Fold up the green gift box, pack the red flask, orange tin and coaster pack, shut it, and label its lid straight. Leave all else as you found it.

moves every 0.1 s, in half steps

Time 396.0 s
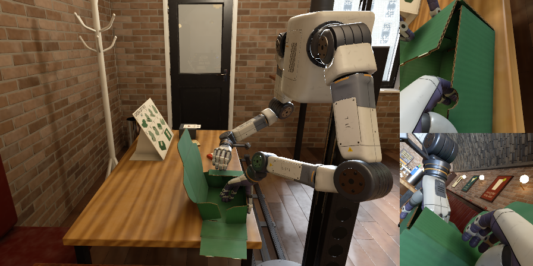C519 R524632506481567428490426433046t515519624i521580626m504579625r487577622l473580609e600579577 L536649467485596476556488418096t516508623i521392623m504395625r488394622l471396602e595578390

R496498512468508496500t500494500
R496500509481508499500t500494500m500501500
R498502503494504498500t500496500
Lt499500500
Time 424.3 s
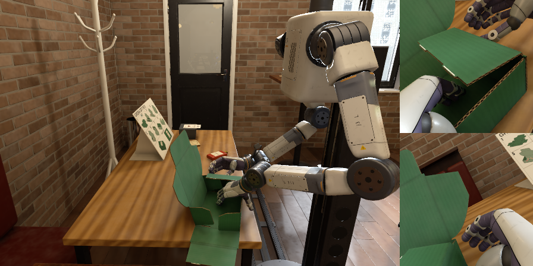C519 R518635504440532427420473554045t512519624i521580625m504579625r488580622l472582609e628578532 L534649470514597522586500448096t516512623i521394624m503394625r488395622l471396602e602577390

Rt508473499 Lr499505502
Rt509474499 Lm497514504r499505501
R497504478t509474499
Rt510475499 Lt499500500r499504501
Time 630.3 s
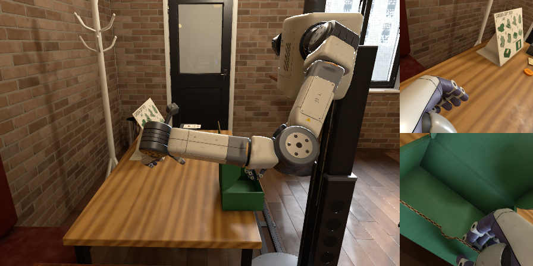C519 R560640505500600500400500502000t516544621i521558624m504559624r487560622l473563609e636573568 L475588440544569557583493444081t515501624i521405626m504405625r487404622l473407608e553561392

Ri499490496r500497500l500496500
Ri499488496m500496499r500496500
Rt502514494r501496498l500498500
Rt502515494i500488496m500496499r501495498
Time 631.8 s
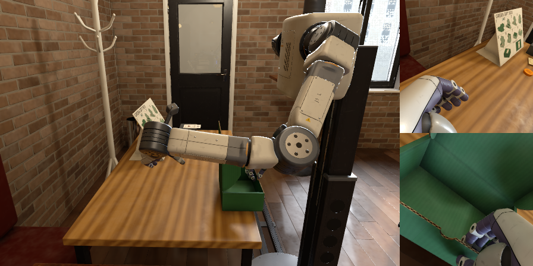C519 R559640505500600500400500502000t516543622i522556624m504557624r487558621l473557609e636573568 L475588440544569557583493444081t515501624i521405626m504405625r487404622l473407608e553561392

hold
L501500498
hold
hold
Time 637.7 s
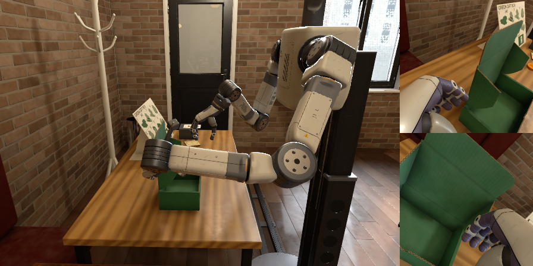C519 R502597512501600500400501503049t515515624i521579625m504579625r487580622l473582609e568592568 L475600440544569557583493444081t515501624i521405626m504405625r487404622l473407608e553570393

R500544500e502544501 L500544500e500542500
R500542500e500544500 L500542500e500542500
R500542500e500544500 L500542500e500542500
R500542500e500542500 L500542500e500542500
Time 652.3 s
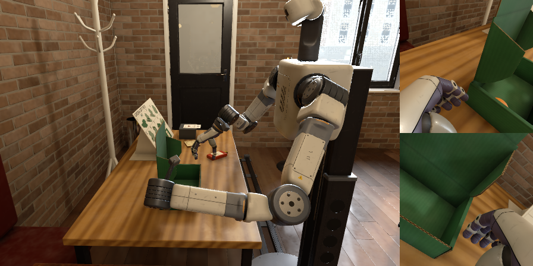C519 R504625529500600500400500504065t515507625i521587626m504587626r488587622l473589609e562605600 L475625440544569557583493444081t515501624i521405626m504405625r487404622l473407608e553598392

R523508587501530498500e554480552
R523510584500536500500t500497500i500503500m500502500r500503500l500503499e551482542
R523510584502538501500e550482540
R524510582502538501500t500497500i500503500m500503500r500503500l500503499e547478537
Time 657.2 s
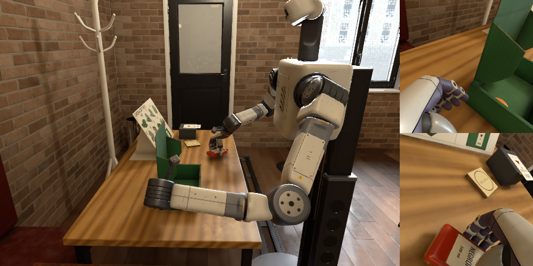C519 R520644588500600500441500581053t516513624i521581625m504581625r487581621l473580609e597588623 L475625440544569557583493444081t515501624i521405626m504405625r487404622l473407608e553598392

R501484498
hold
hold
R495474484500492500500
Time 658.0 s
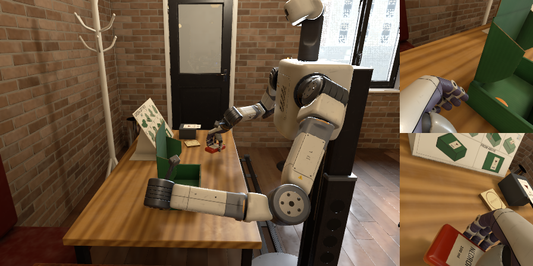C519 R516634576500600500426500567053t516513624i521581625m504581625r487581621l473580609e592590622 L475625440544569557583493444081t515501624i521405626m504405625r487404622l473407608e553598392

R478470422500462500500
R478470422500462500500
R480472423500462500500
R478476419498462499500
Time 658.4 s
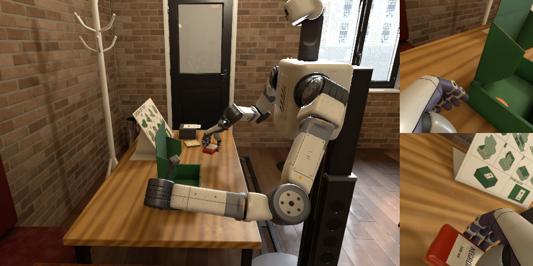C519 R512628559500600501410500544053t516513624i521581625m504581625r487581621l473580609e582596616 L475625440544569557583493444081t515501624i521405626m504405625r487404622l473407608e553598392

R474482414498464499500
R472486410500464500500
R472488407500464500500e439526455
R475488407499464502500e440518453
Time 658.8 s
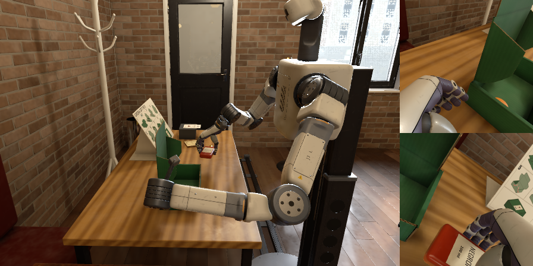C519 R506625540500600501402500519053t516513624i521581625m504581625r487581621l473580609e570602606 L475625440544569557583493444081t515501624i521405626m504405625r487404622l473407608e553598392

R473490405499464502500t498518497r501498500e441516449
R469492407498472499500
R466494408498484499500
R462494407500492500500
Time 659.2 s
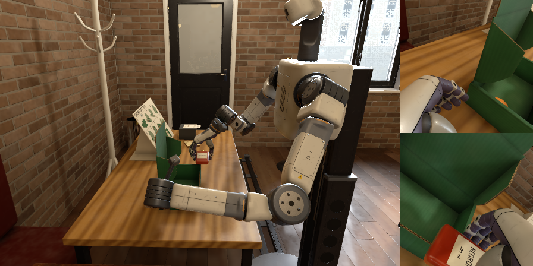C519 R500624520501600500400501502053t514513624i521581625m504581625r488582622l473580609e557606593 L475625440544569557583493444081t515501624i521405626m504405625r487404622l473407608e553598392

R458496409
R449504420
R439514435
R430526450e463492453
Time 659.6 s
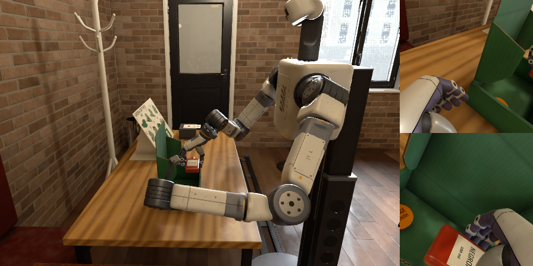C519 R488626504501600501400501501053t514513624i521581625m504581626r488582622l473580609e547608576 L475625440544569557583493444081t515501624i521405626m504405625r487404622l473407608e553598392

R427538464t501518497i499491499e471490466
R448562479e494502481
R476584489e515512494
R494580498
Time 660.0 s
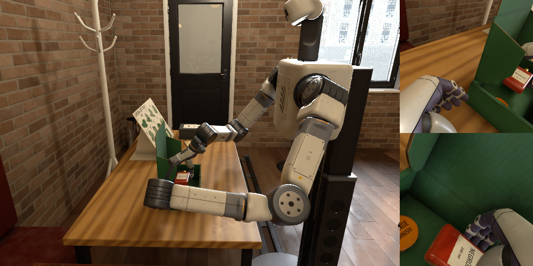C519 R479640500501600501400501501053t514513624i521581625m504581626r488581622l473580610e544608570 L475625440544569557583493444081t515501624i521405626m504405625r487404622l473407608e553598392

R497560500
R499544502
R500536500
R502520501
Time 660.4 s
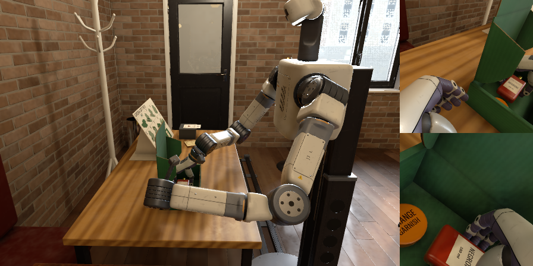C519 R478649499500600500400500501053t514513624i521581625m504581625r488581622l473580610e547610570 L475625440544569557583493444081t515501624i521405626m504405625r487404622l473407608e553598392

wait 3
R500504503t501509500i500495500m500497500r500499500
Rt500501500i500500501m500499500r500500501
Rt500498500i500502500m500502500r500502500l500502500
Rt500496500i500504500m500504500r500504500l500505500
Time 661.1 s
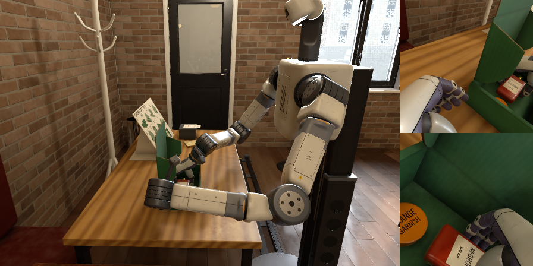C519 R479649500500600500400500501057t515511624i521583626m504583626r488582622l473581610e547610570 L475625440544569557583493444081t515501624i521405626m504405625r487404622l473407608e553598392

Rt500493500i500506499m500507500r500507499l500509500
R500500500t500495500r500505500
Ri500502500m500503500l500504499
hold
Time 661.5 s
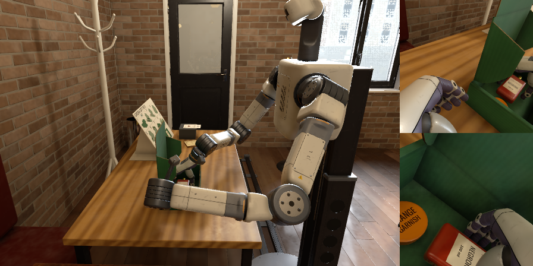C519 R479649500500600500400500501067t515506624i521588625m504588625r488588622l473588610e548610570 L475625440544569557583493444081t515501624i521405626m504405625r487404622l473407608e553598392

Rm500499500
hold
R501476498
R503436500
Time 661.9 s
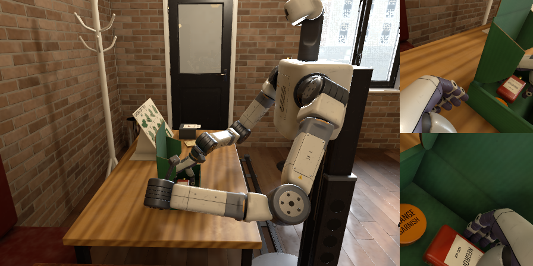C519 R479646500500600500400500501067t515506624i521588625m504588626r488588622l474586610e547610570 L475625440544569557583493444081t515501624i521405626m504405625r487404622l473407608e553598392

R512408501e478484506
R527406507e480484510
R547424517t500501500
R571450532
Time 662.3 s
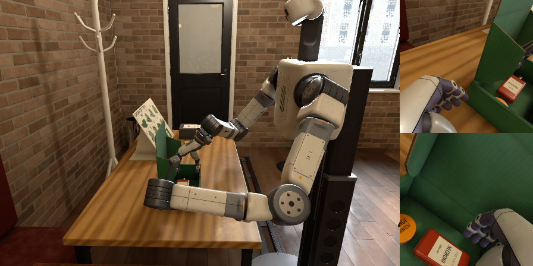C519 R486628502500600500400500501067t515506624i521588625m504588626r488588622l474586610e544608572 L475625440544569557583493444081t515501624i521405626m504405625r487404622l473407608e553598392

R576470551
R568484570
R554492585e547494584
R544498595e553482596
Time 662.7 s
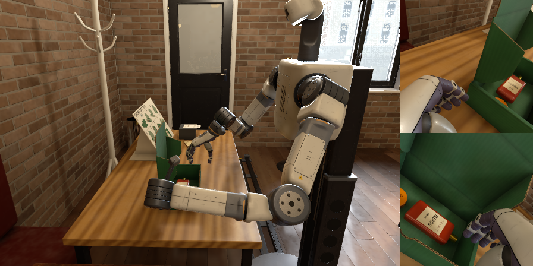C519 R499625518500600500400500501066t515506624i521588625m504588626r488588622l474586610e553608586 L475625440544569557583493444081t515501624i521405626m504405625r487404622l473407608e553598392

R532502598t500499500i500501500m500501500r499501500l499505499e556472599
R518504600500498500500
R504504602500494500500t500497500i500503500m500503500r500503500l499506498
R490504604500492500500i500502500
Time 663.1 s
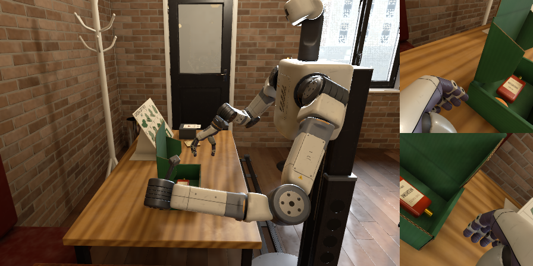C519 R502625539500600500400500498070t515505624i521590626m504589626r487590622l473592608e566600607 L475625440544569557583493444081t515501624i521405626m504405625r487404622l473407608e553598392

R481506603500492500500t500496500i500503500m500504500r500504500l500503499
R478508603500492500500
R481508603500490500500t500496500i500504500m500504500r500504500l500503499
R483506604500490500500r500502500
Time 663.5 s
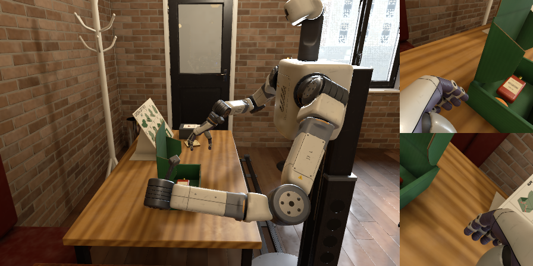C519 R498627561500600500400500491078t515501624i521593626m504594626r487594622l473595607e576584625 L475625440544569557583493444081t515501624i521405626m504405625r487404622l473407608e553598392

R481506603500492500500t500496500i500504500m500504500r500503500l500503499
R480506605500492500500e528406546
R480506605500490500500t501496500i500504500m500504500r500504500l500503499
R480506605500490500500
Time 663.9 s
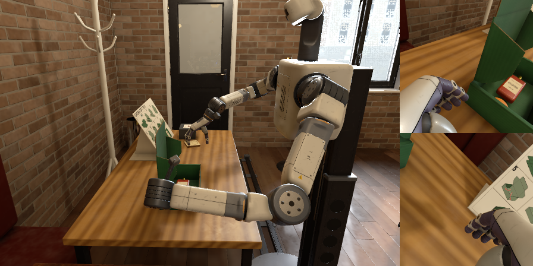C519 R494628583500600500401500484086t515496624i521598626m504598626r487598622l473597606e583565635 L475625440544569557583493444081t515501624i521405626m504405625r487404622l473407608e553598392

R481506603500492500500t500496500i500503500m500503500r500504500l499504498
R481506603500492500500i500502500
R481508603500492500500t500497500i500503500m500504500r500504500l500503498
R480506605500490500500l500502499
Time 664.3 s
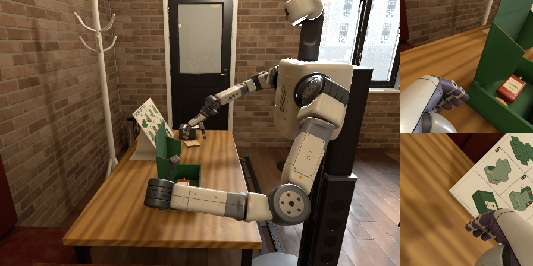C519 R490630605500600500402500478094t515492624i521602625m504601626r487602622l472601604e585553638 L475625440544569557583493444081t515501624i521405626m504405625r487404622l473407608e553598392

R481506603500490500500t500497499i500503499m500504499r500504500l500503499
R481506606500490500500l500501500
R482508601500490500500t500496499i500503499m500503500r500503500l500502499
R481508603500490500500
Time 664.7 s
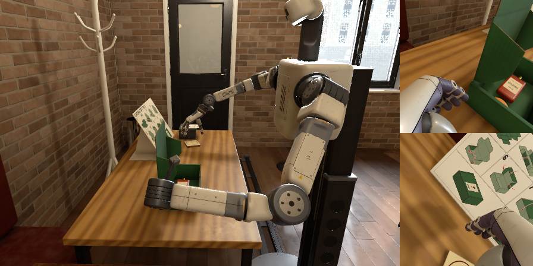C519 R486631627501600500404501471096t515488623i521602625m503605625r487606622l472603603e585553638 L475625440544569557583493444081t515501624i521405626m504405625r487404622l473407608e553598392

R486506579500492500500
R493502537i500502499
hold
R501500498502500501500
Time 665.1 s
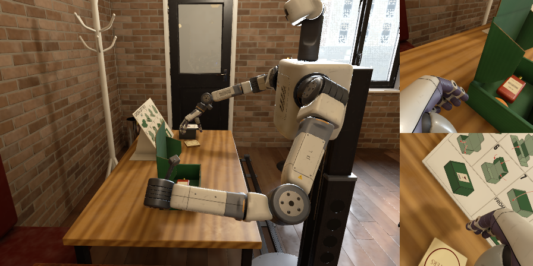C519 R484631634500600499405500469096t515487623i521602625m503606625r487606622l472604602e583557637 L475625440544569557583493444081t515501624i521405626m504405625r487404622l473407608e553598392

hold
hold
R499538502t500502501i500503499m501499500r500499500l500499501
R500572503
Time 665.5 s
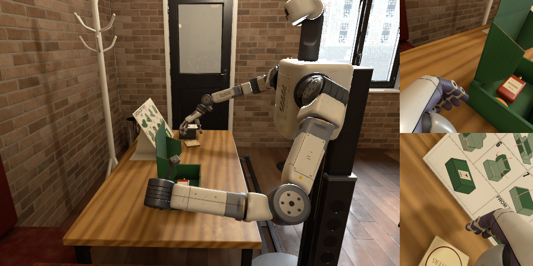C519 R484636635500600500405500469096t515488623i521602626m504606625r487606622l472604603e583559636 L475625440544569557583493444081t515501624i521405626m504405625r487404622l473407608e553598392

R500576500500502500500
R499556502
R500544500
R500538500
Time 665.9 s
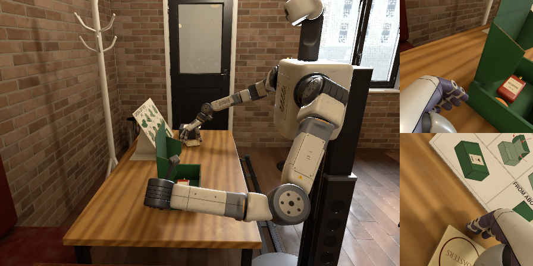C519 R484648635500600500405500470096t515489623i521602625m504605625r487605622l472603603e581568633 L475625440544569557583493444081t515501624i521405626m504405625r487404622l473407608e553598392

R500522500
R500508500
hold
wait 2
Rt500508501i500497500m500494500r500495500l500497502
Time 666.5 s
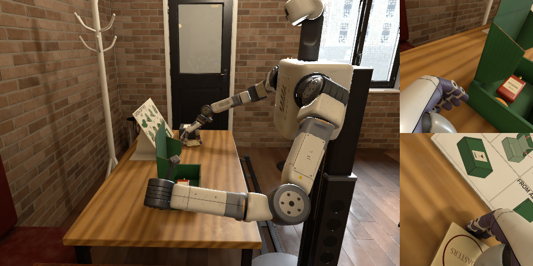C519 R484650635500600500405500470096t515489623i521602625m504605625r487605622l472603603e580570632 L475625440544569557583493444081t515501624i521405626m504405625r487404622l473407608e553598392

Rt500514501i500490500m500488500r500489500l500493504
Rm500488500r500489500l500493504
Rt500503501i500498499m500496500r500496500
Rt500503501i500505500m500502500r500501500l500499500
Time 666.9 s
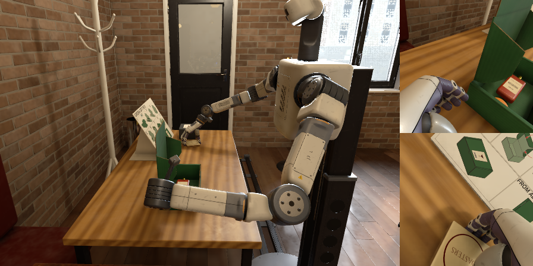C519 R484650635500600500405500470083t515497625i521595625m504595625r487596622l472595607e580570632 L475625440544569557583493444081t515501624i521405626m504405625r487404622l473407608e553598392

Rt499508502i500500502m500500501r500499500
Rt500514502i500496502m500498500r500499500
hold
Rt500513501i500494501m500496500
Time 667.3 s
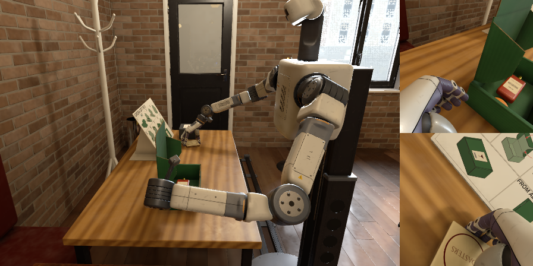C519 R484650635500600500405500470082t515501626i521598627m504597626r487597622l473593608e580570632 L475625440544569557583493444081t515501624i521405626m504405625r487404622l473407608e553598392

Rr500497500
Ri500494501m500495500l499503499
Ri500494501l499502499
hold
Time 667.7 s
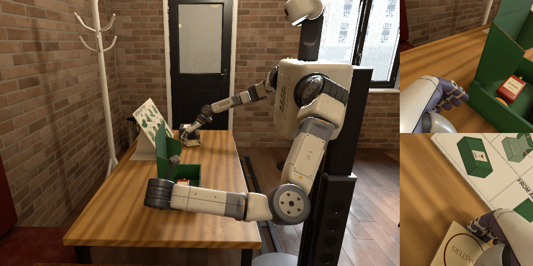C519 R484650635500600500405500470081t516501626i521597627m504596625r487596622l472595607e580570632 L475625440544569557583493444081t515501624i521405626m504405625r487404622l473407608e553598392

hold
R500496500
R500476500
R500456500
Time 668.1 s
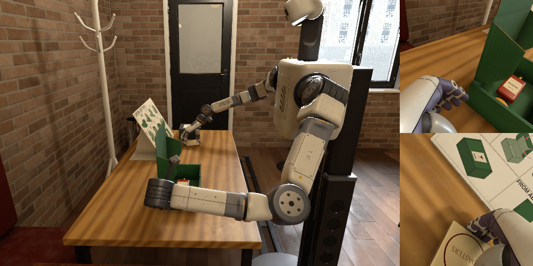C519 R484649635500600500405500470081t516501626i521597627m504596625r487596622l472595607e581569633 L475625440544569557583493444081t515501624i521405626m504405625r487404622l473407608e553598392

R500464500
hold
R500500500t499512501m500495500r501497500
hold
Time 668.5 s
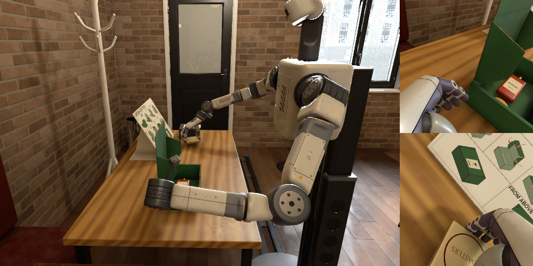C519 R484644635500600500405500470081t516501626i521597627m504596625r487596622l472595607e582566634 L475625440544569557583493444081t515501624i521405626m504405625r487404622l473407608e553598392

R500496497
R504476478500502500500
R508456456500504500500
R511456431500506500500
